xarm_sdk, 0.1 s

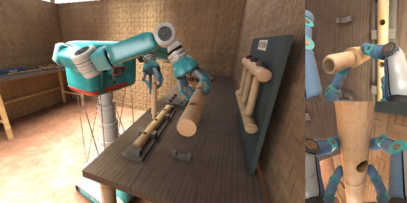R 725 -232 292, 57 13 -81, 71 -58 41, 53, tips 0 -35 122, 31 0 122, 0 31 122, -36 0 123. L 481 -126 251, 45 -39 -80, -66 -75 -1, 20, tips 0 18 122, 77 0 122, 0 -16 122, -75 0 122. Base. Camera 878 -755 449, -51 79 -34, 84 55 2
right.set_servo_cartesian([725.4, -232.2, 291.6, 153.4, -25.0, 62.6])
right.set_gripper_position(360)
right.move_thumb(0.0, -35.4, 122.5)
right.move_index(31.5, 0.0, 122.2)
right.move_middle(0.0, 31.3, 122.2)
right.move_ring(-35.7, 0.0, 122.7)
left.set_servo_cartesian([481.3, -126.0, 251.3, -179.5, -36.6, -41.3])
left.set_gripper_position(137)
left.move_thumb(0.0, 18.1, 122.1)
left.move_index(76.8, 0.0, 121.5)
left.move_middle(0.0, -15.6, 121.9)
left.move_ring(-75.1, 0.0, 121.9)
base.move(0.0, 0.0, 0.0)

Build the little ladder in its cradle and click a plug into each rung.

right.set_servo_cartesian([724.9, -232.1, 292.2, 153.3, -24.9, 62.5])
right.set_gripper_position(261)
right.move_thumb(0.0, -16.1, 115.7)
right.move_index(5.0, 0.0, 111.3)
right.move_middle(0.0, 4.9, 111.3)
right.move_ring(-7.2, 0.0, 112.0)
left.set_servo_cartesian([484.5, -176.8, 249.9, -179.3, -37.0, -48.5])
left.set_gripper_position(38)
left.move_thumb(0.0, -0.1, 111.9)
left.move_index(75.8, 0.0, 121.5)
left.move_middle(0.0, 9.3, 106.2)
left.move_ring(-75.0, 0.0, 122.0)
